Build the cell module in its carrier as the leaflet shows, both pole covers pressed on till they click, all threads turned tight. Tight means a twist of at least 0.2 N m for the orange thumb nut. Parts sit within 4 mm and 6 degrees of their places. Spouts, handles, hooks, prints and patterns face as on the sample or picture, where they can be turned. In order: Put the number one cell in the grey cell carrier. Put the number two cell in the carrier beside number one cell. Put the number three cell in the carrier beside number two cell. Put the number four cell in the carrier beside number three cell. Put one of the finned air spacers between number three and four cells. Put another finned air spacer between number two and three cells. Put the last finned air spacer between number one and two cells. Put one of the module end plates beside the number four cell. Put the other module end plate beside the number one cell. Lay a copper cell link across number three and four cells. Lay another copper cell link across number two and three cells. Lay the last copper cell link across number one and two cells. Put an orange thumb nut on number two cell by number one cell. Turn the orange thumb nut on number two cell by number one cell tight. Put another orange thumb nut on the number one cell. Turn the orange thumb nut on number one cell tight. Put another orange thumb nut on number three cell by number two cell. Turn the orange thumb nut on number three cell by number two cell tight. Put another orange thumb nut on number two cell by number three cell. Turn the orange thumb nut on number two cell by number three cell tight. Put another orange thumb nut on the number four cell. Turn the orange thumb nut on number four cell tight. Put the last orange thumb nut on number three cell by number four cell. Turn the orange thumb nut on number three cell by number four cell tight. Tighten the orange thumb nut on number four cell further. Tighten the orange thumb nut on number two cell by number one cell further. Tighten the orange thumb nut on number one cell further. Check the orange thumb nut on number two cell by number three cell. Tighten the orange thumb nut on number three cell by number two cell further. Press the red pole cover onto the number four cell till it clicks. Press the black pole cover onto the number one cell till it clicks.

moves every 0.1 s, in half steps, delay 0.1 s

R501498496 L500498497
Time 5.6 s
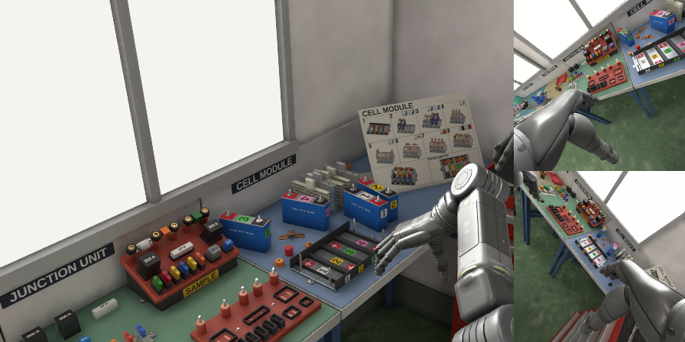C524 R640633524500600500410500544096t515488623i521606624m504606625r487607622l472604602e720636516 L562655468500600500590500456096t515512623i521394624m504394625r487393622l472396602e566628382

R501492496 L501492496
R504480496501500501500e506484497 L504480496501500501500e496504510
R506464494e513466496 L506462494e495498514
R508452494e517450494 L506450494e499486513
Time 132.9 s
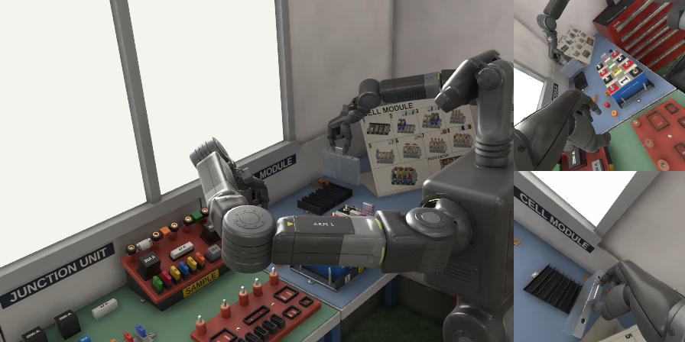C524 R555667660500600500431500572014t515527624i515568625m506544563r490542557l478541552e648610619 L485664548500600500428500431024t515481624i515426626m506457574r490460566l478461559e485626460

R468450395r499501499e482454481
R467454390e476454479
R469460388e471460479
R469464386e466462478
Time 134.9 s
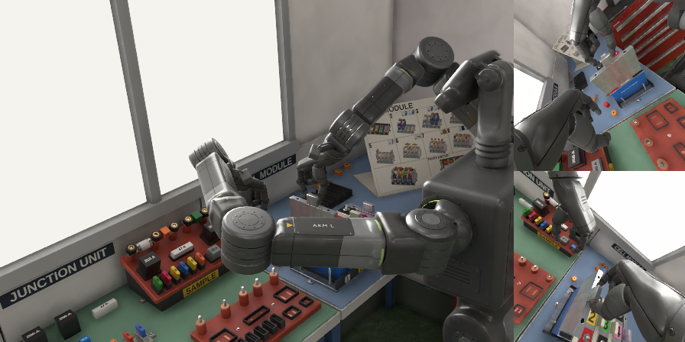C524 R522657551500600500431500572015t515527624i515568625m506545563r489543556l478542551e599585582 L485664547500600500428500431024t515481624i515426626m506457574r490460566l478461559e485626460

R503560494499500501500e466570526
R503528500
hold
R504494498
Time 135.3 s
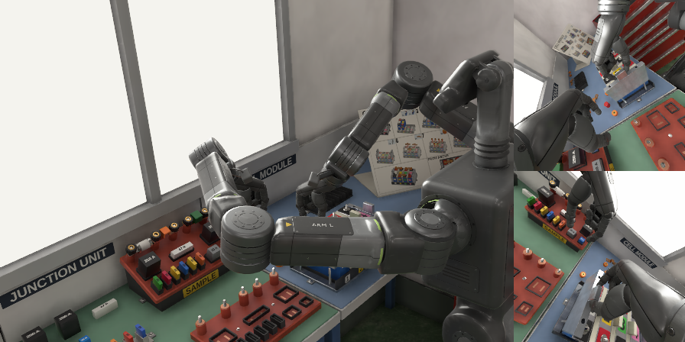C524 R521670549499600499431500572015t515527624i515568625m506545563r489543556l478542551e591599587 L485664548500600500428500431024t515481624i515426626m506457574r490460566l478461559e485626460

hold
hold
hold
hold
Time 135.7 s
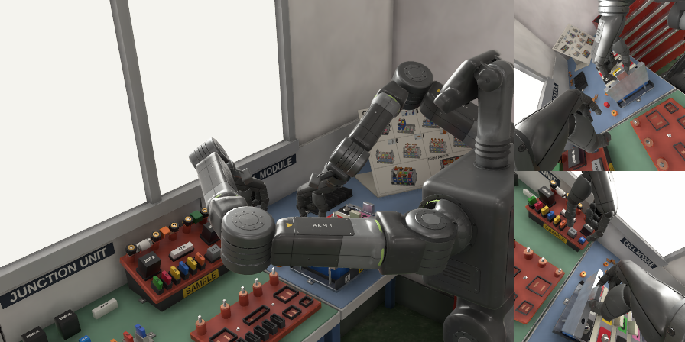C524 R521670549499600499431500572015t515527624i515568625m506545563r489543556l478542551e591599587 L485664547500600500428500431024t515481624i515426626m506457574r490460566l478461559e485626460

R506494503
hold
hold
hold
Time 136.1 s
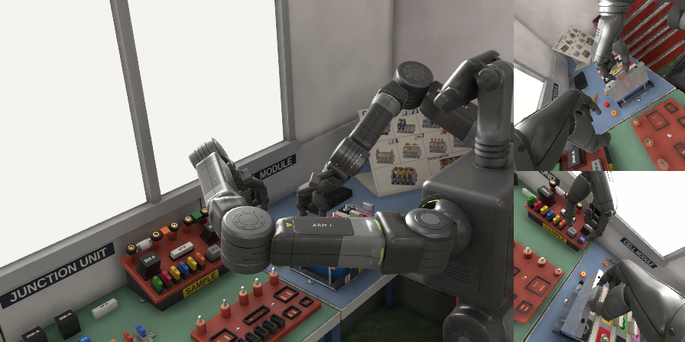C524 R522670549499600499431500572015t515527624i515568625m506545563r489543556l478542551e591599588 L485664547500600500428500431024t515481624i515426626m506457574r490460566l478461559e485626460

R501500499500502500500
R501504496499502499500e489522503
R503508497e488530508
R503506500e491530510
